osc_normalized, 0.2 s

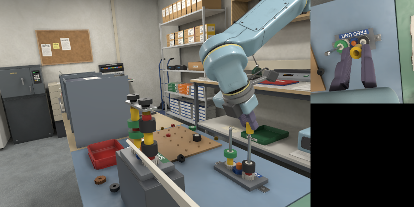R 558 -13 165, -50 0 -87, 0 100 0, 16. Camera 981 324 344, -42 -88 -22, -89 45 -8

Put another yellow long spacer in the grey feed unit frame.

[0.002, 0.003, -0.051, 0.000, 0.000, 0.000, 1.00]
